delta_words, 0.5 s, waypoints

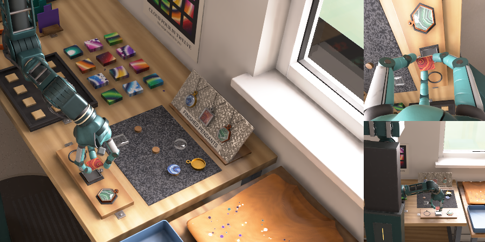R -142 1241 1108, 7 100 -7, -99 8 15, 40, tips 0 -28 152, 25 14 152, -25 14 152. Base. Camera 1300, 5 69 72, 100 -7 0

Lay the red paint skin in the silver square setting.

R left 8 down 8 near 11 tipaway 4 cw 1 tipleft 4 close 15t500506498i493496498m506497498 B500500500
